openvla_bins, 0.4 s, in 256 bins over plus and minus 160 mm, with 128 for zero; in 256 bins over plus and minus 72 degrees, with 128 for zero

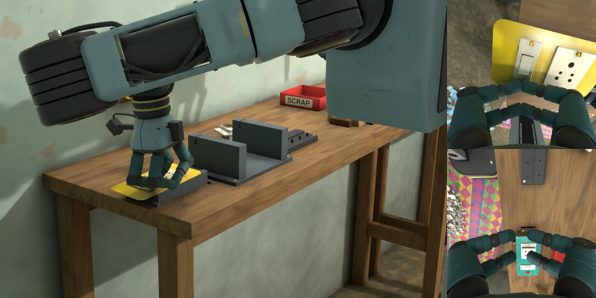R 264 -177 1500, 0 95 31, -79 -19 58, 14, tips 19 -15 109, 19 15 109, -19 15 109, -19 -15 110. L -96 72 1109, 12 95 29, 47 -31 83, 0, tips 19 6 108, 19 -7 108, -19 -5 107, -19 5 107. Base. Camera 434, 0 -95 -31

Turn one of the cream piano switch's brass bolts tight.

128 128 128 128 128 128 31 128 128 128 128 128 128 128 128 128 128 128 128 123 130 123 128 168 143 0 128 128 128 128 128 128 128 128 128 128 128 128 128 128 128
